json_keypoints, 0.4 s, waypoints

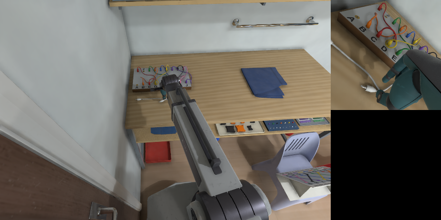R 679 125 881, -6 2 -100, 100 8 -5, 4, tips 15 32 121, 15 65 123, 7 36 86, -9 32 78, -18 32 70. Base. Head -5 53. Camera 28 166 1606, 60 -5 -80, -8 -100 0
{"arm": {"points": [686.0, 122.9, 1000.4, 667.5, 123.9, 881.2, 691.2, 125.7, 879.9], "thumb": [14.9, 31.7, 121.5], "index": [15.3, 64.9, 122.6], "middle": [6.6, 36.1, 86.5], "ring": [-8.5, 31.6, 78.2], "little": [-18.1, 32.1, 70.3]}, "base": [0.0, 0.0, 0.000], "head": [-0.081, 0.929]}

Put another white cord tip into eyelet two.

{"arm": {"points": [688.8, 49.9, 988.3, 669.5, 101.0, 880.8, 693.5, 102.8, 880.0], "thumb": [14.9, 31.1, 121.4], "index": [15.2, 64.3, 122.7], "middle": [6.6, 36.5, 85.8], "ring": [-8.6, 31.5, 77.7], "little": [-17.8, 32.8, 70.4]}, "base": [0.0, 0.3, 0.000]}
